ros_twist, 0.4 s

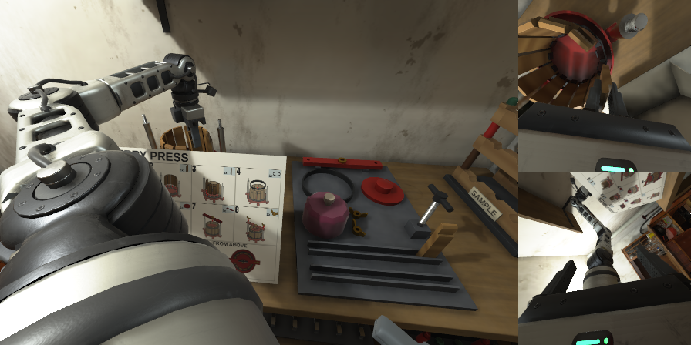R 168 60 274, -25 96 11, -50 -3 -86, 110. L 237 668 190, 0 -1 -100, 5 -100 1, 15. Base. Head 57 38. Camera 86 73 523, 43 66 -61, 84 -54 0

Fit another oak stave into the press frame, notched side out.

right_twist: {linear: {x: 0.000, y: 0.000, z: 0.000}, angular: {x: 0.00, y: 0.00, z: 0.00}}
right_gripper: {position: 0.110}
left_twist: {linear: {x: -0.008, y: 0.010, z: -0.045}, angular: {x: 0.00, y: -0.02, z: 0.01}}
left_gripper: {position: 0.000}
cmd_vel: {linear: {x: 0.000, y: 0.000}, angular: {z: 0.000}}
head: {pan: 0.00, tilt: 0.00}
